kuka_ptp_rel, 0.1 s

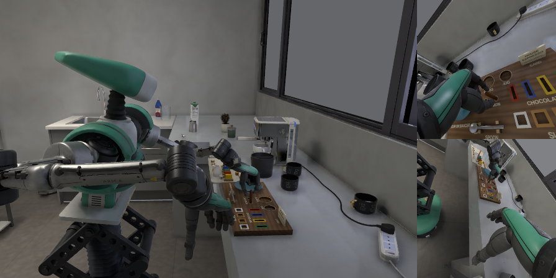R joints 70 116 -57 113 136 -74 -63, 330 -423 1041, 0 0 -100, 51 86 0, 96, tips 15 -12 123, 21 106 124, 4 106 125, -13 107 122, -28 104 102. L joints 62 24 -61 107 19 -99 73, 542 46 918, 9 0 -100, -96 -25 -9, 10, tips 15 -29 125, 15 -65 126, 7 -43 71, -10 -41 65, -22 -39 58. Torso joints 236. Base. Camera 306 -933 1395, 6 97 -25, 100 -6 1

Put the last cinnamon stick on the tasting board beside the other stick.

R: PTP_REL {A1 0.01, A2 0.02, A3 0.03, A4 0.07, A5 -0.01, A6 0.01, A7 0.05}
L: PTP_REL {A1 0.22, A2 0.88, A3 1.03, A4 1.12, A5 0.72, A6 -1.11, A7 -0.31}
L: GRIP(10.5)
L: SET_middle({middle_x 0.1, middle_y 0.1, middle_z 1.6})
L: SET_little({little_x 1.0, little_y 0.0, little_z -0.4})
